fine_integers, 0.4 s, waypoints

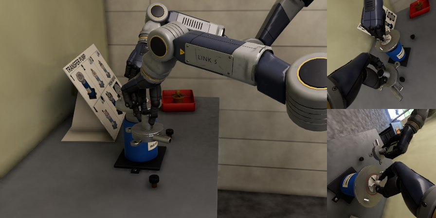R 599 -10 220, 34 3 -94, -10 100 0, 9, tips 15 28 125, 16 58 126, 7 45 63, -10 42 56, -22 42 51. L 551 142 207, 0 0 -100, -68 73 0, 19, tips 15 -28 124, 24 -62 125, 6 -62 125, -10 -43 55, -22 -42 50. Base. Camera 420 915 538, 11 -92 -37, -99 -10 -2
59908,-970,21994,-1353,27934,226,884,1534,2770,12452,1650,5835,12577,679,4474,6298,-981,4210,5616,-2192,4161,5087,55093,14231,20739,-11522,29185,-5,1931,1526,-2804,12410,2359,-6239,12488,570,-6231,12472,-1015,-4269,5535,-2210,-4171,5047,0,0,0

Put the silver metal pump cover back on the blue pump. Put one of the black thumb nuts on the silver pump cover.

59672,-1542,24235,-1357,27932,227,3011,1529,1094,12453,1544,7792,12564,679,4174,6698,-981,3910,5916,-2092,3861,5387,56137,11010,26285,-12820,28680,-43,452,1773,-5194,11609,2150,-4964,12012,554,-5153,11988,-1029,-4292,5519,-2169,-4172,5036,-13,-11,-6
